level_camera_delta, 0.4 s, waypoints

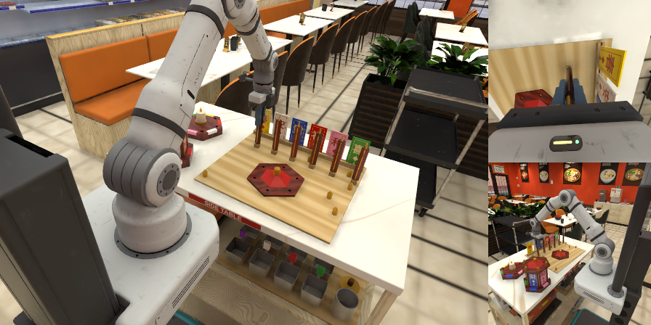R 87 508 981, 0 100 0, 53 0 85, 13. Base. Camera 1528, 3 58 81, 100 -6 0

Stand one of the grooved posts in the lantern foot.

R495466500500501500493 B500500500
